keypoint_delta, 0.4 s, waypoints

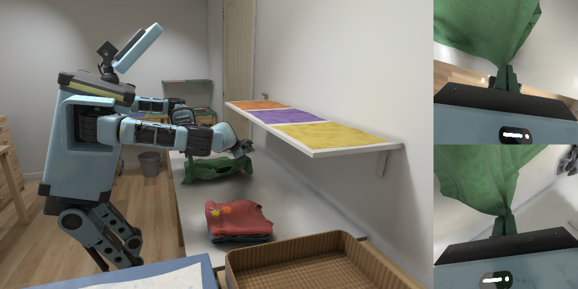R 136 475 1161, 48 73 49, -22 -44 87, 2. L -130 475 1102, 9 97 22, 23 19 -95, 2. Base. Camera 598, 0 33 95, 100 1 0

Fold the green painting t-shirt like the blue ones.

R511509469490503505492507497 L507513464498500504496496512 B500500500
